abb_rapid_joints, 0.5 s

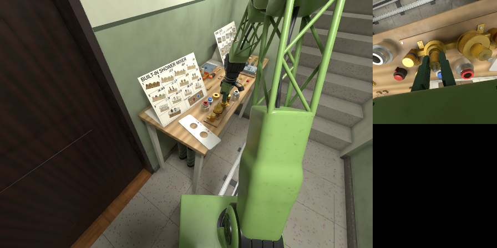R joints 2 30 119 0 31 -59, 720 -24 69, 0 0 -100, -84 55 0, 21. Torso joints 573. Camera 18 197 641, 66 2 -75, 3 -100 0
MoveAbsJ [2.1,29.6,119.0,-0.1,31.2,-59.0], vmax, fine, tool0;
g_MoveTo 21.0;
Set_torso [572.6];

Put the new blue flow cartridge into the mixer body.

g_MoveTo 60.1;
